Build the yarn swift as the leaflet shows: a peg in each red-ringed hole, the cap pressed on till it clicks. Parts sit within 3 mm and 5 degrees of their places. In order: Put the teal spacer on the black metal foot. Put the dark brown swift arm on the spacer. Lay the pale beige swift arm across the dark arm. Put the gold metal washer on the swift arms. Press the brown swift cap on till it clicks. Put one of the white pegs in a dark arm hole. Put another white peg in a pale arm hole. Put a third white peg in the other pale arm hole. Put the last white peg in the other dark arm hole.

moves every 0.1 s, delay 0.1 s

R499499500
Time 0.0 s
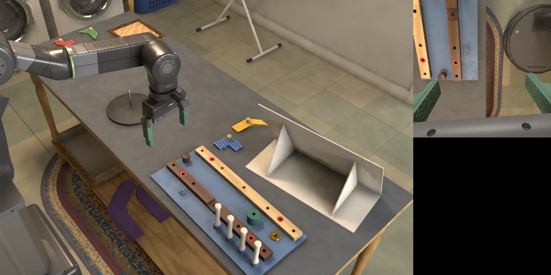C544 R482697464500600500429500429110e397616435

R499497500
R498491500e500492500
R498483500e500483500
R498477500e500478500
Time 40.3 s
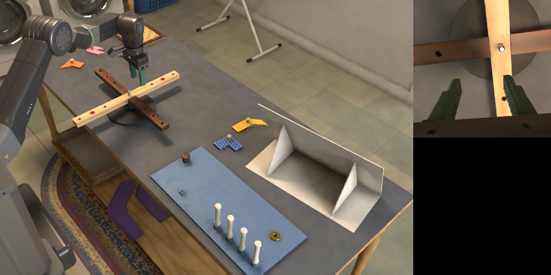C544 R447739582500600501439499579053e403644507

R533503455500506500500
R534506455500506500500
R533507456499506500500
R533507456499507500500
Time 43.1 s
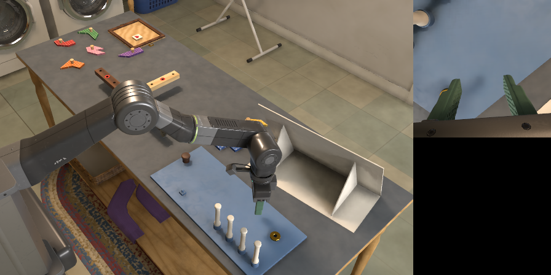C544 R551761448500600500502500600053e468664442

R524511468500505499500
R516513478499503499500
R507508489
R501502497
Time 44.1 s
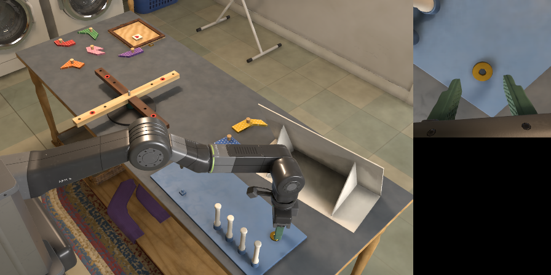C544 R561767435500600500508500600053e472678436

hold
hold
hold
R498509500
R498519500
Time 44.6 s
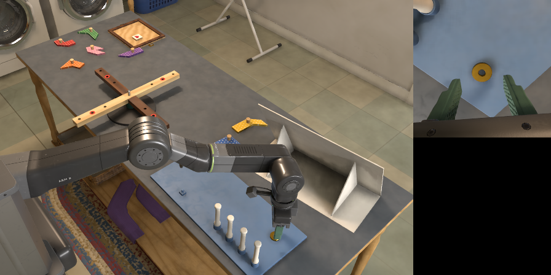C544 R561768435500600500508500600053e473679437

R498523500
R499519500
R499511500
R498503500
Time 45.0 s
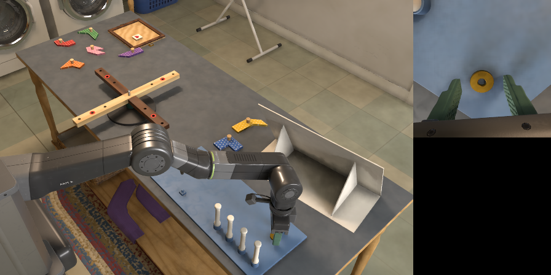C544 R561776435500600500508500600053e473686437

hold
R498499500501501500460
R498499500501501500460
R498499500500500500460
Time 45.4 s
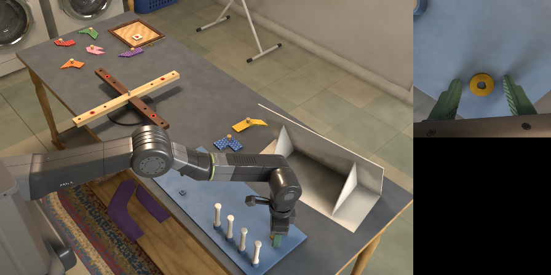C544 R561777435500600500509500600053e473685436

R499498500500500500460
R499499500500500500490
R498499500500500499490
R498499500500500499490
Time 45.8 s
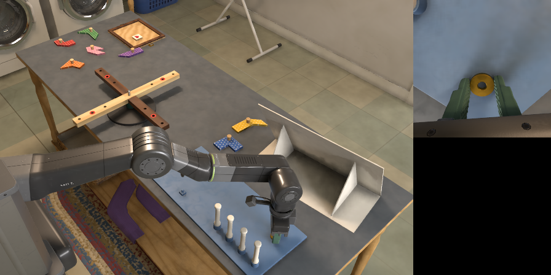C544 R561777435500600500509500600030e473685436

hold
hold
hold
hold
R498487500
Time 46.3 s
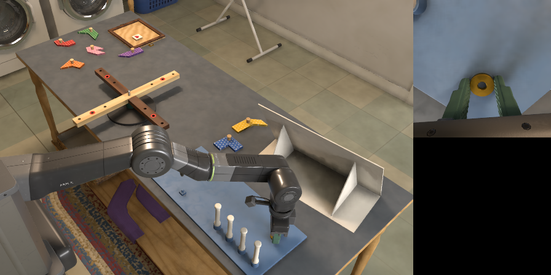C544 R561777435500600500509500600030e473685436

R497474502
R492461507
R485457514
R476463525
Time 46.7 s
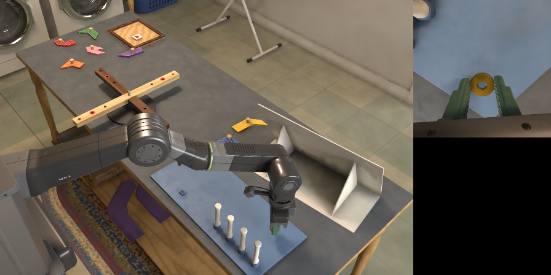C544 R558762438501600500509499600030e470669438

R468476535
R464486540
R462493541
R461496541500500501500
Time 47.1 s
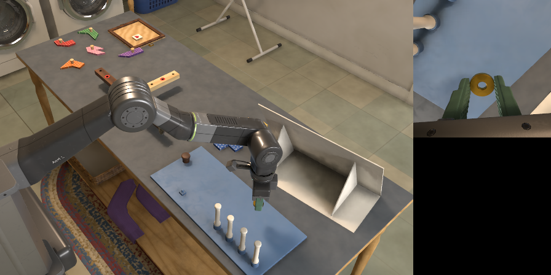C544 R543755454501600500509500600030e462651447

R462496541
R462496542
R461496542
R461496541
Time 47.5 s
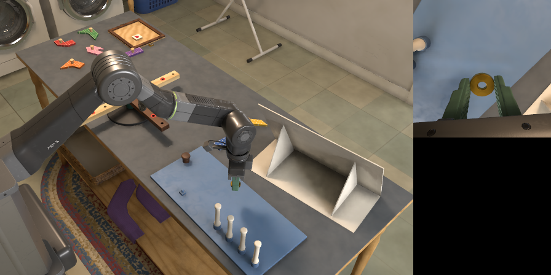C544 R527754472500600500509500600030e453641457

R462496541
R463496541
R462496541
R462496542
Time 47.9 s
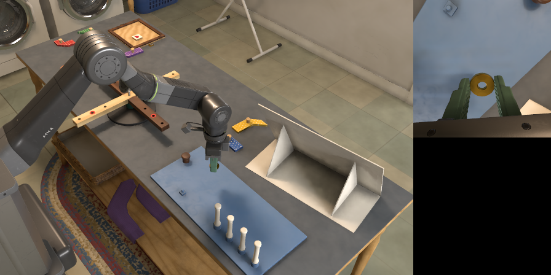C544 R511753490500600500509500600030e443634467

R462497542
R462496541
R462496541
R462496541
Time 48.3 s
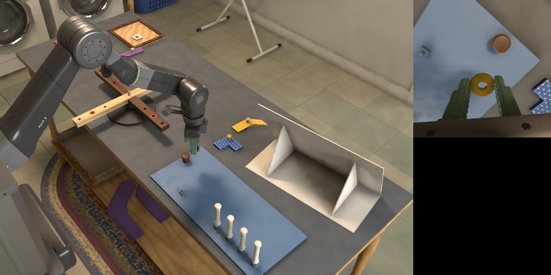C544 R494752509500600500509500600030e433631476

R462497541
R462497541
R462496541
R462496541
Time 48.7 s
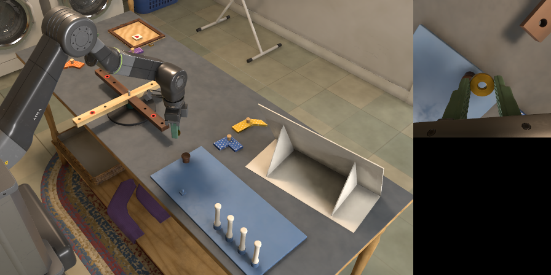C544 R478750527500600500509500600030e422630485

R462497541
R462497541
R463496541
R463496541
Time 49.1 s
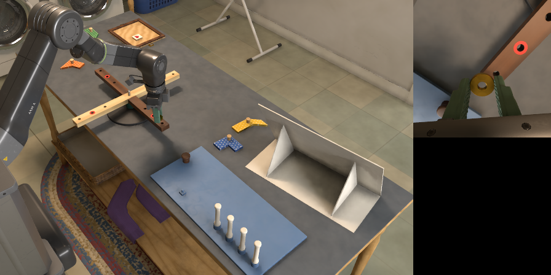C544 R462749545500600500509500600030e412631494

R463496540
R462497540
R462497540
R463497541
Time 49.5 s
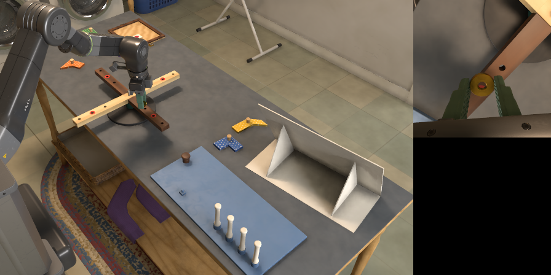C544 R443748565500600500509500600030e402635502

R464496539
R469497533
R477497525
R488498512
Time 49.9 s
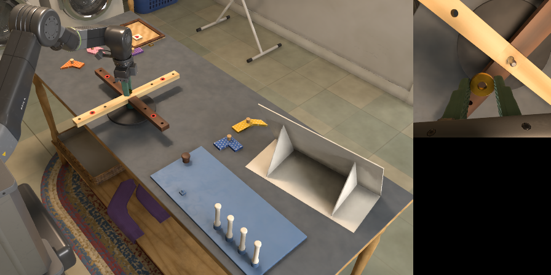C544 R432747578500600500509500600030e394640508

hold
hold
R500499499
R500499501
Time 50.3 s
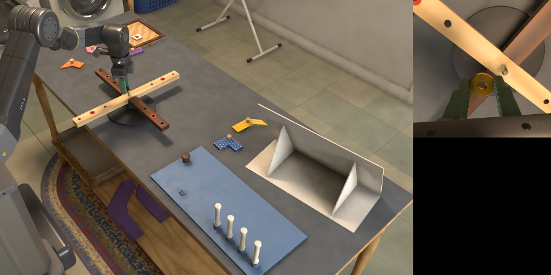C544 R431747579500600500509500600030e393641508

R500499510
R501501519
R502509520
R502516515
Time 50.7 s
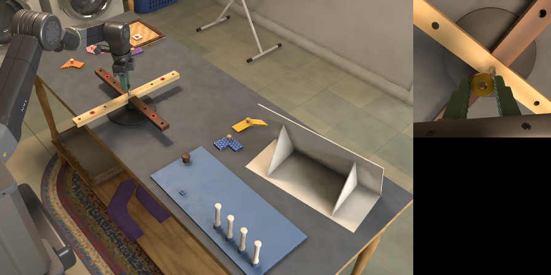C544 R432749586500600500509500600030e394648512

R501516507
R500513501501500499500
R500511499
R500510498
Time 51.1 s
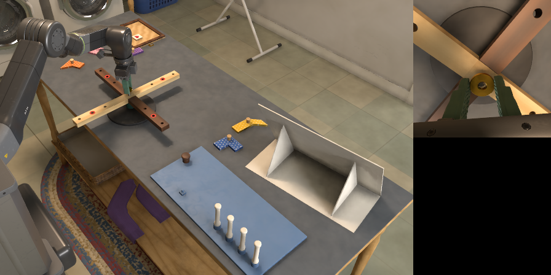C544 R432755588501600500509500600030e394653515

R499511499
R499510499
R499506499
hold
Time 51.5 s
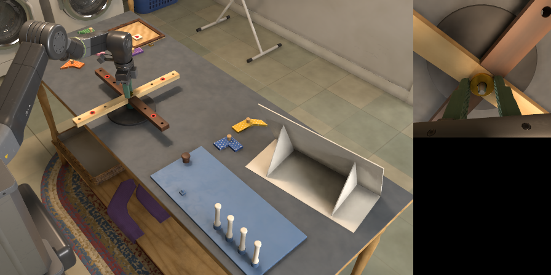C544 R432760588501600500509500600030e394655516

hold
R500499499500500500524
hold
hold
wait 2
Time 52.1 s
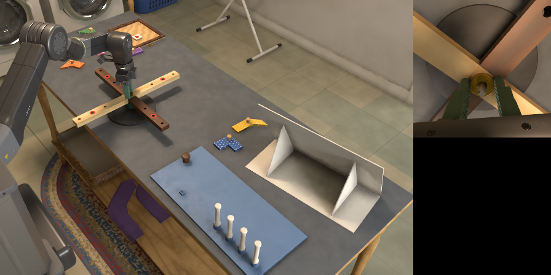C544 R432760588501600500509500600051e394656516

hold
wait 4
R501499498
hold
hold
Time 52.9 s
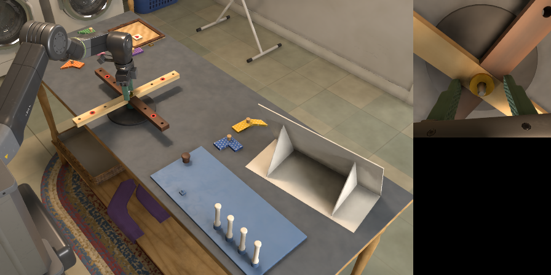C544 R432760588501600500509500600054e394656516

R500498498
hold
hold
R500488499
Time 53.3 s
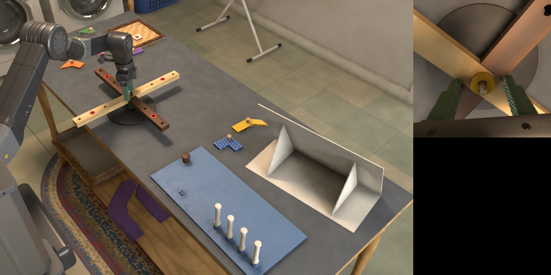C544 R432760588501600500509500600054e394655515

R500473498
R505461491
R512457482
R522469471
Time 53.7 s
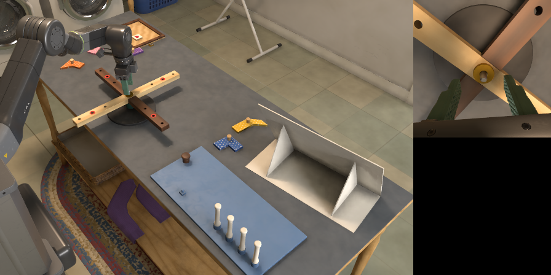C544 R434748585501600500509500600054e395645510

R529488462
R533503457
R533508456
R533511456
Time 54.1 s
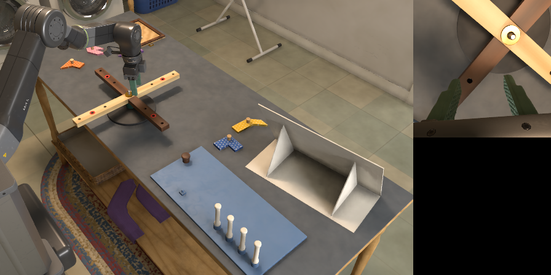C544 R447744569501600500509500600054e403636502

R533511456
R533511456
R533510457
R533511457
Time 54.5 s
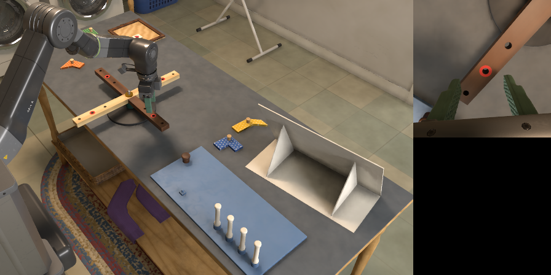C544 R462749550501600500509499600054e413633495

R532512457
R532511457
R533511457
R533511457500500500500
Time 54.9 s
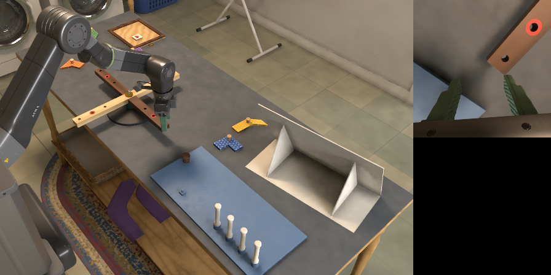C544 R476754532500600500509500600054e423633488

R532512457
R525513465
R518515476
R509511488499500500500
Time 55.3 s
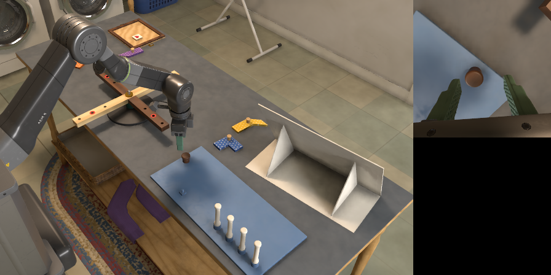C544 R489760516500600501509499600054e433636482

R502504496
hold
hold
hold
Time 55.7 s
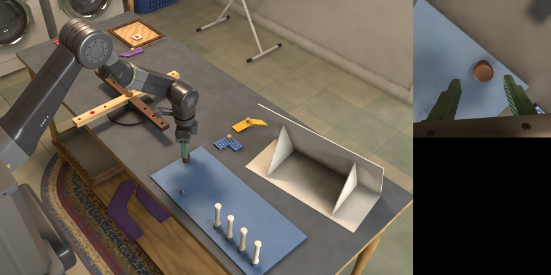C544 R491762514500600500509500600054e433637482

hold
R499500500
R498500501
hold
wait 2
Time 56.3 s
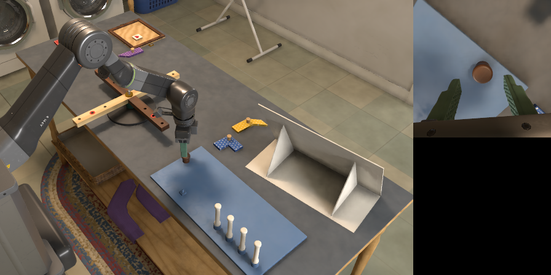C544 R490762514500600500509500600054e433637482

R500512500
R500524500
R499529500
R499525500
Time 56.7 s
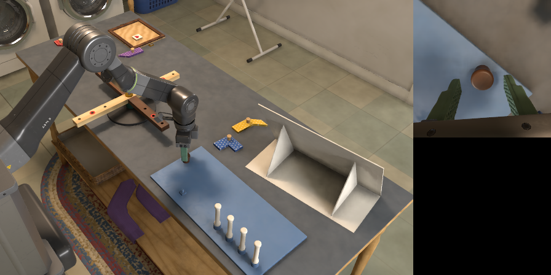C544 R490771514500600500509500600054e436643484

R499515500
hold
hold
R500499500500500500460
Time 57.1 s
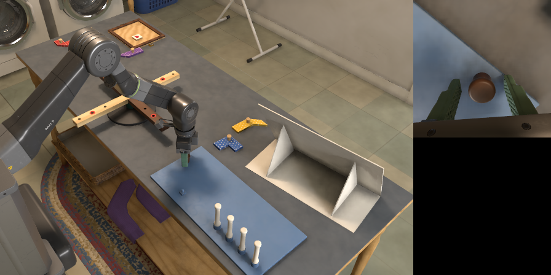C544 R490775514500600500509500600054e437646485

R500500500500500500460
R499500499500500500460
hold
R499499500500500500460
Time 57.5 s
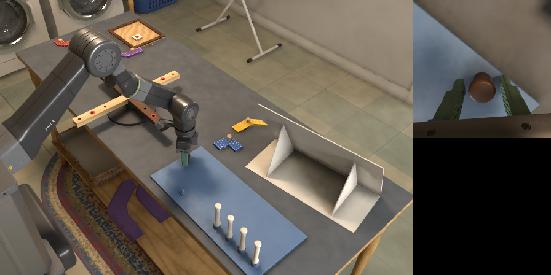C544 R490775514500600500509500600031e437646485

R499499500500500500490
R499499500500500500490
R499499500500500499490
hold
hold
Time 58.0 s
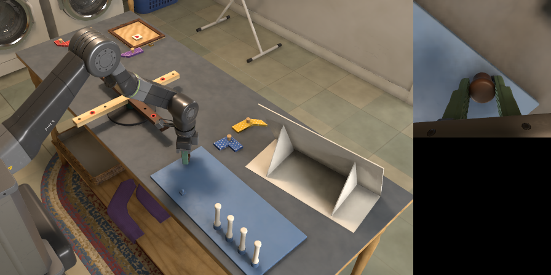C544 R490775514500600500509500600030e437646485

hold
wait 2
R499487499
R499473500
R496460503
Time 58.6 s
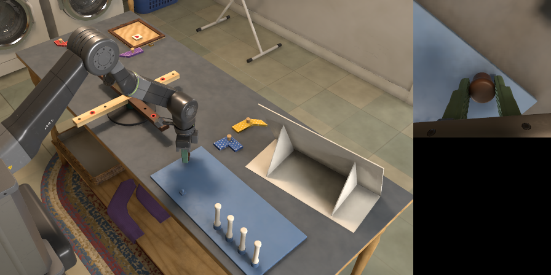C544 R491769514501600500509500600030e435642484

R492453507
R486451514
R479455521
R472465529
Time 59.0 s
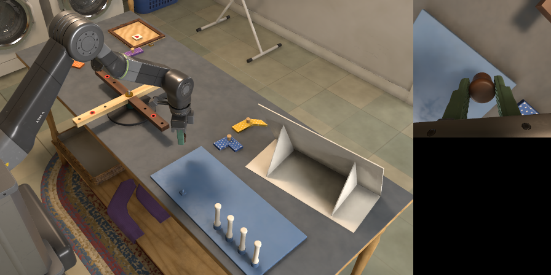C544 R485749520501600500509500600030e426629482

R467475535
R464486539
R463495540
R462500540
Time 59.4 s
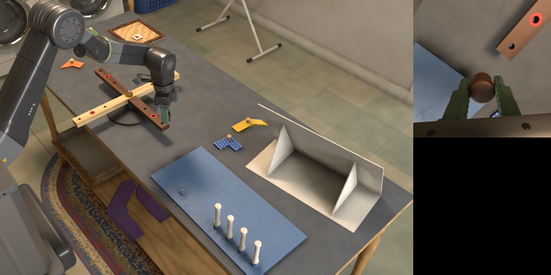C544 R470742537501600499509501600030e415626488

R462502540
R462502540
R463503540
R463502540
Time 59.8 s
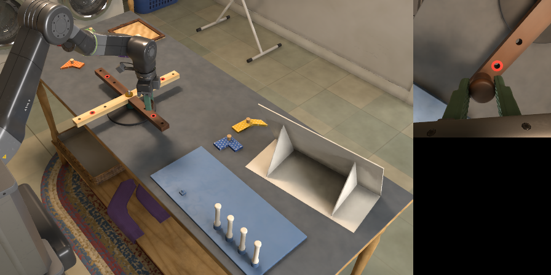C544 R454743554501600499509501600030e406630496

R462502540
R462502540
R464503538
R470502532
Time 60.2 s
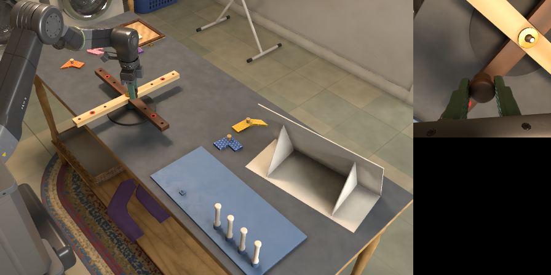C544 R437745572501600499509501600030e397637505

R477501524
R488500512
R496499503
hold
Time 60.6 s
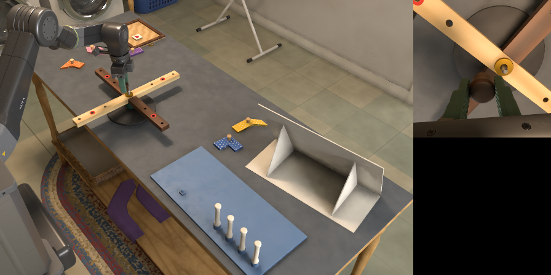C544 R431746579501600499509501600030e393640508

hold
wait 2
R501499498
hold
hold
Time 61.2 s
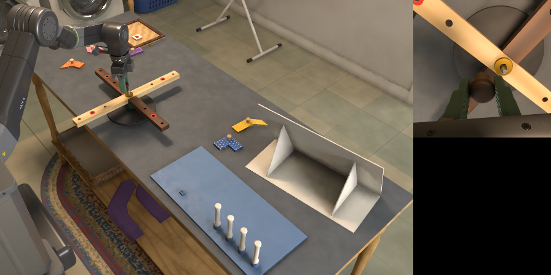C544 R431745579500600500509500600030e393640508

R500499498
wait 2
R501499510
R501501521
R501510521500500501500
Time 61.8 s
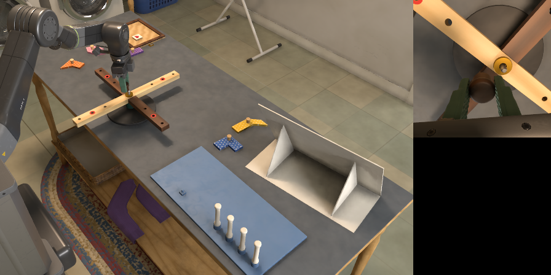C544 R432745582500600500509500600030e393644510

R501517514
R501516506
R500513501
R500511499
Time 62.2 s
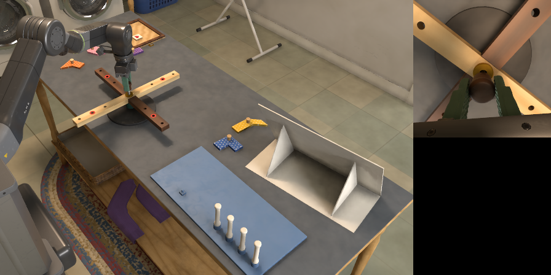C544 R432752588500600499509501600030e394652514

R500511499
R500511499
R500510498
R500507498
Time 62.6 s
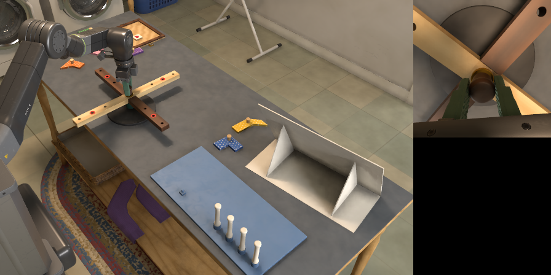C544 R432756588500600500509500600030e395654515

hold
hold
R500504498
R500500498
R500498498
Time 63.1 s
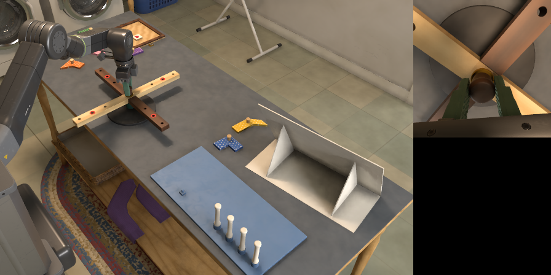C544 R432756588500600500509500600030e395654515

R500496498
R500495498
hold
hold
R500498498
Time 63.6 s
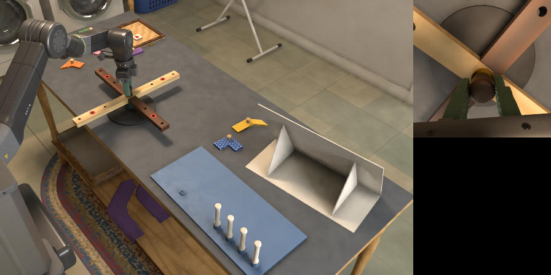C544 R432756588500600500509500600030e395653515

hold
hold
hold
R500499499
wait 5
